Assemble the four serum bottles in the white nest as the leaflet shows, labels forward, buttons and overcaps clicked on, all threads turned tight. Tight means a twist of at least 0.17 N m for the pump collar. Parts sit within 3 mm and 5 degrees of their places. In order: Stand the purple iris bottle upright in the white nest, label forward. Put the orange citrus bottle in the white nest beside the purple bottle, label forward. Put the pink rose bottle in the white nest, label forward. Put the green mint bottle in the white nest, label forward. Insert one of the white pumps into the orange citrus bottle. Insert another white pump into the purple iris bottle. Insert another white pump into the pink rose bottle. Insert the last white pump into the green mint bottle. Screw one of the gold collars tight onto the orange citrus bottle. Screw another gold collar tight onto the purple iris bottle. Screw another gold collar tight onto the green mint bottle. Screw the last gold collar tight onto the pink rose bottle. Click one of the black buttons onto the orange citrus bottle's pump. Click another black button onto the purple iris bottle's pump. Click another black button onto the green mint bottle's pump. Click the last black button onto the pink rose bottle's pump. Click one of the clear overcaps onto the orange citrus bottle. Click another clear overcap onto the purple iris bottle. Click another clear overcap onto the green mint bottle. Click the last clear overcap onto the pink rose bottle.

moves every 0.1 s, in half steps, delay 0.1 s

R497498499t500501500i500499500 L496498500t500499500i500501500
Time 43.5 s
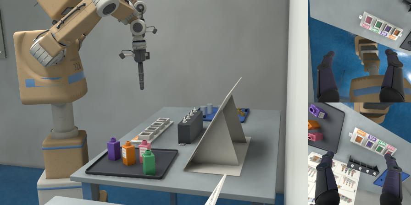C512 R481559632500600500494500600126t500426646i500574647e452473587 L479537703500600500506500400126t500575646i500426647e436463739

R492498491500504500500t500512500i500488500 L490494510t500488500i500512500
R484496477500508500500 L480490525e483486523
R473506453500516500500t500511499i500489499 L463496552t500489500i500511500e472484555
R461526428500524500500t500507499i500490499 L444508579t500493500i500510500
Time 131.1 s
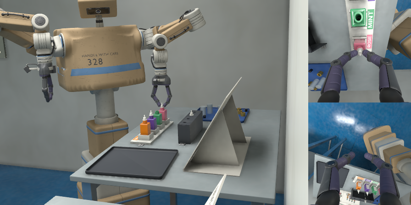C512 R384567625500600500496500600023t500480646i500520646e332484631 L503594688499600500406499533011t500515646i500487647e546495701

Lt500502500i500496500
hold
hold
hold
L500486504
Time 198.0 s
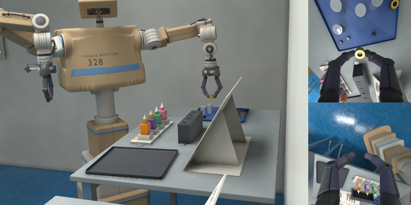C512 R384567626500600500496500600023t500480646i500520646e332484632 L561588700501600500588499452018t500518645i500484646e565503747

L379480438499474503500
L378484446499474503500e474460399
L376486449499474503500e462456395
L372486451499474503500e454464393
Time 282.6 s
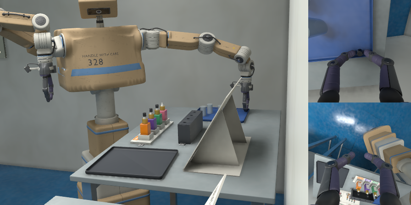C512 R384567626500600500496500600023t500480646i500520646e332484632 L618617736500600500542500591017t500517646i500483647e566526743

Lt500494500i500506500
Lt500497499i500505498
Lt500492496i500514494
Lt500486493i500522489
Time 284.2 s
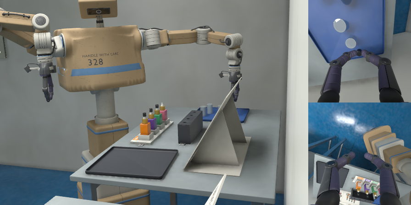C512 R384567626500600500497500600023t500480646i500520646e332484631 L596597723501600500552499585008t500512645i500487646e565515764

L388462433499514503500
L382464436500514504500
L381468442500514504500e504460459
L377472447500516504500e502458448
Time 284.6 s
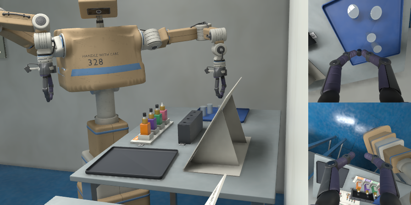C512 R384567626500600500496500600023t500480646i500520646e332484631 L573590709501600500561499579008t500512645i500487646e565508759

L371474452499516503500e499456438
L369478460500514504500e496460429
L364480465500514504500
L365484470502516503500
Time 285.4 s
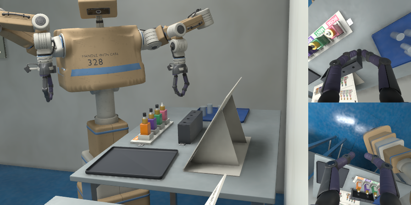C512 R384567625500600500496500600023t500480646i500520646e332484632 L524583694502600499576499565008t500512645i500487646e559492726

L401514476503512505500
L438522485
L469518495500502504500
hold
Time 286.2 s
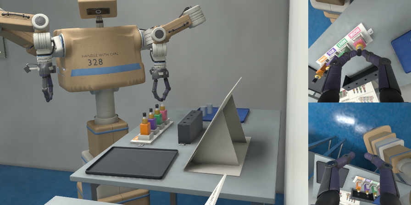C512 R384567625500600500496500600023t500480646i500520646e332484632 L503587688500600500581500558008t500512645i500487646e547491704

hold
L503500505
hold
hold
hold
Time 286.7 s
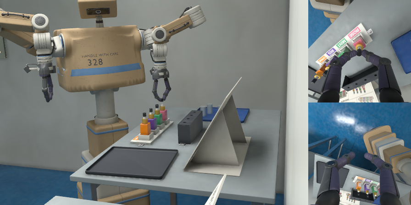C512 R384567625500600500496500600023t500480646i500520646e332484632 L503587688500600500581500558008t500512645i500487646e547491704

L499502503
L501508502
L501512502
L501512502
L499506503
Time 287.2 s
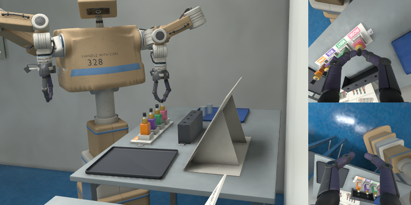C512 R384567625500600500496500600023t500480646i500520646e332484632 L503589688500600500581500558008t500512645i500487646e547494703

hold
hold
hold
Lt500476487i500535479
Lt500467478i500546465
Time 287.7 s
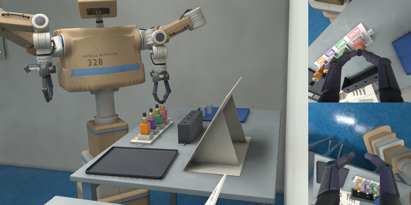C512 R384567625500600500496500600023t500480646i500520646e332484632 L503590688500600500581500558008t500512645i500487646e547494703

Lt500466477i500547463
L501500502
L501510502
L499520503t500468478
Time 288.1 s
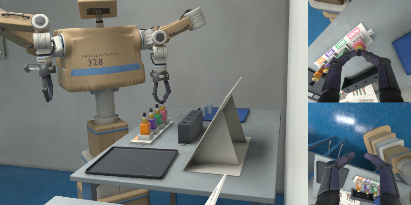C512 R384567625500600500496500600023t500480646i500520646e332484632 L503590688500600500581500558007t500510644i500487646e547494703

L499518503
hold
hold
L501504502
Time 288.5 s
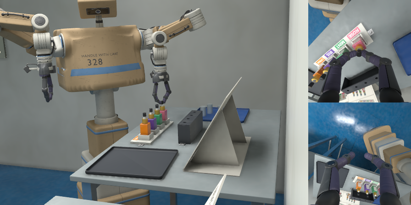C512 R383567625500600500496500600023t500480646i500520646e332484631 L503591688500600500581500558007t500511644i500487645e547495703

L501494502
L499486503
L500480504
L500482504
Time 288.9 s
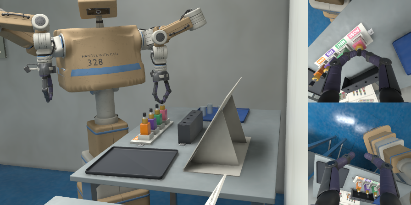C512 R384567625500600500496500600023t500480646i500520646e332484632 L503589688500600500581500558007t500511644i500487645e547494703

hold
hold
hold
L499508503t500482491i500527486
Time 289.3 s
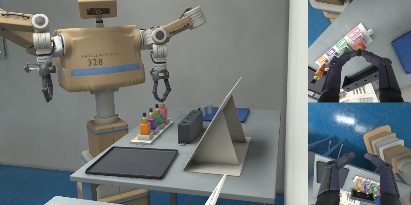C512 R384567625500600500496500600023t500480646i500520646e332484632 L503588688500600500581500558007t500511644i500487645e547493704

L499516503t500501500i500501500
Lt500502500i500498500
L501502502t500504500i500497500
Lt500510500i500489500
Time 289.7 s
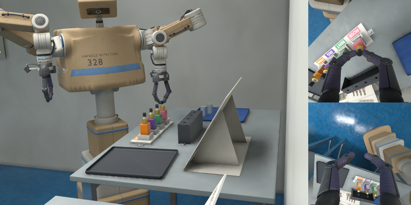C512 R384567625500600500496500600023t500480646i500520646e332484632 L503590688500600500581500558012t500514645i500485646e547495703

L499496503t500516500i500484500
L500478504t500513501i500487500e496478509
L506460506t500507501i500493500
L530464512
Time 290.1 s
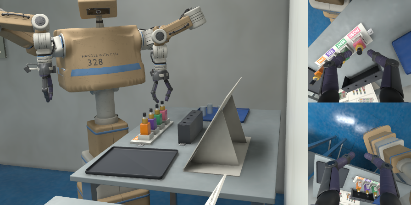C512 R384567625500600500496500600023t500480646i500520646e332484632 L503587688500600500581500558040t500529645i500472646e547493704

L562478520500498500500i500500501
L599494524500494500500
L626504526502492499500
L638512527502492499500e554540617
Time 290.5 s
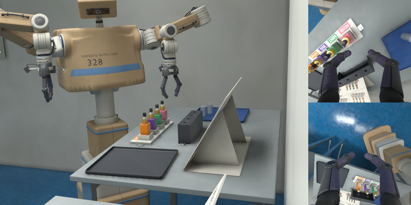C512 R384567625500600500496500600023t500480646i500520646e332484632 L522584692499600500579501561042t500530646i500471647e559494725

L635516526499494498500e535538605
L634518531501494497500e525538594
L634520540501494497500e515540586
L630522552500492496500
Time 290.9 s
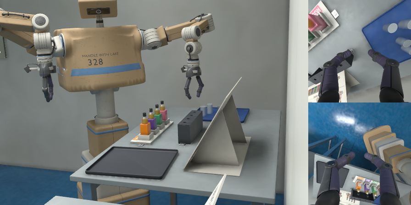C512 R384567626500600500496500600023t500480646i500520646e332484632 L547588697498600500577501564042t500530646i500471647e564500742

L624524562500492496500
L618526573501492497500
L616526576502494496500
L615528575501494495500
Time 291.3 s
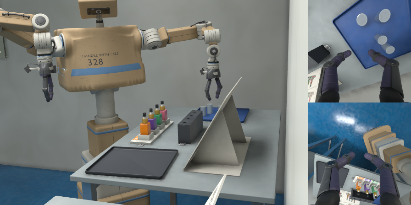C512 R384567626500600500496500600023t500480646i500520646e332484632 L575594713498600500573502568042t500530646i500471647e565511762

L606530563500494496500
L583528547501494497500
L555522528
L528510512501498495500
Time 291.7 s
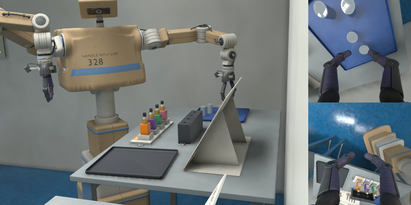C512 R384567626500600500496500600023t500480646i500520646e332484632 L592600722498600500571502571042t500530646i500471647e564514764

hold
hold
hold
hold
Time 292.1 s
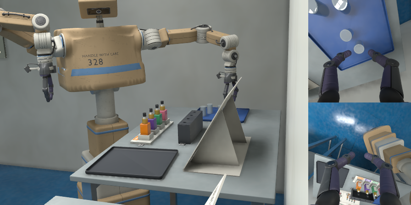C512 R384567626500600500496500600023t500480646i500520646e332484631 L595601723500600500570500571042t500530646i500471647e565514763

hold
L497496499
L495496499
hold
hold
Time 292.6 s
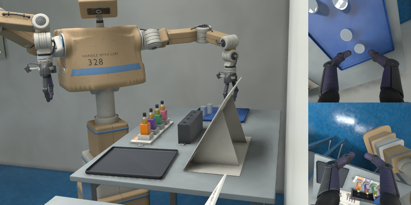C512 R384567626500600500496500600023t500480646i500520646e332484631 L594601723500600500570500571042t500530646i500471647e565514763

L498496501
hold
L498500501
L497508502
L497520502
L497534502
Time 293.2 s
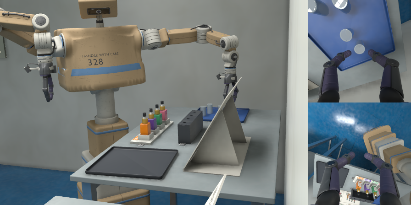C512 R384567626500600500496500600023t500480646i500520646e332484631 L594604723500600500570500571042t500530646i500471647e565515763

L497536502e502514487
L497532502e504516491
L497522502
L498508501
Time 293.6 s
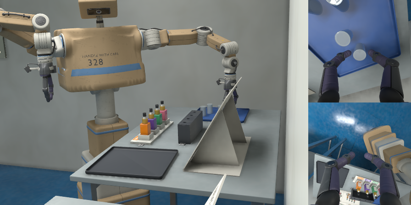C512 R384567626500600500496500600023t500480646i500520646e332484632 L594611723500600500570500571042t500530646i500471647e565517761

hold
hold
Lt500495500i500506500
hold
hold
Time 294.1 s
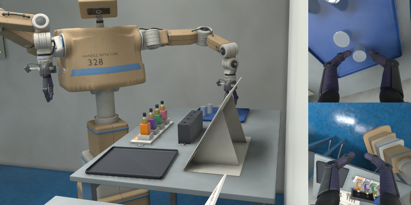C512 R384567626500600500496500600023t500480646i500520646e332484632 L594612723500600500570500571040t500529646i500472647e565517761

Lt500496500i500506499
Lt500496500i500506499
Lt500496500i500506500
Lt500498499i500504499
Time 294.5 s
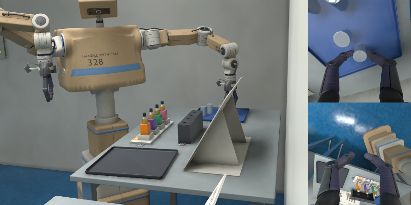C512 R384567626500600500496500600023t500480646i500520646e332484632 L594612723500600500570500571029t500524646i500478647e565517761

Lt500493497i500512496
Lt500488496i500519493
Lt500487496i500519493
Lt500487496i500519493
Lt500487496
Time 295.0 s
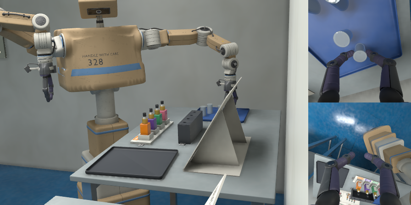C512 R384567626500600500496500600023t500480646i500520646e332484632 L594612723500600500570500571026t500522646i500480646e565517761

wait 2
L497474499
L495450499
L481426488
L463414473
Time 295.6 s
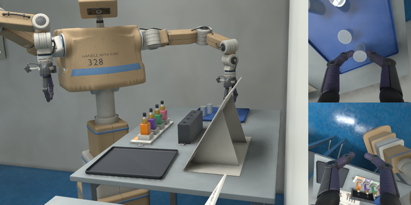C512 R384567626500600500496500600023t500480646i500520646e332484632 L593603722500600500570500571026t500522646i500480646e565516763

L437418451
L415430433
L405442423501500502500e503444450
L401454421e502446439
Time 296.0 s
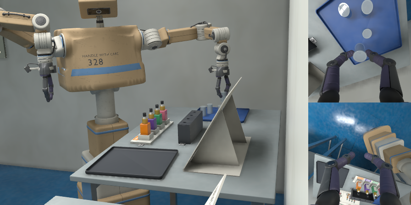C512 R384567626500600500496500600023t500480646i500520646e332484632 L580590711501600500570499571026t500522646i500480646e565511761

L396460419e499450427
L394466420e494454418
L396472419e488454412
L394474416
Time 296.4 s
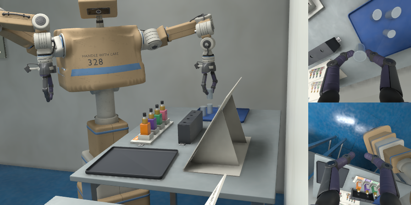C512 R384567626500600500496500600023t500480646i500520646e332484631 L560582694501600500570499571026t500522646i500480646e565500747

L395476418e470460397
L392480417e457454393
L396482419e450462397
L396484419e444474399
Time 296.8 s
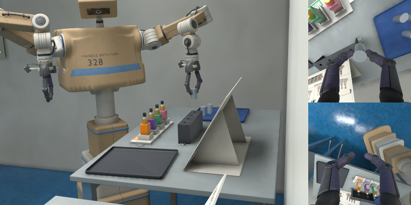C512 R384567625500600500496500600023t500480646i500520646e332484632 L539578677501600501570499571026t500522646i500480646e558491726

L395486418e435484399
L394488416e428492403
L396490419e420498410
L398492420e414502416
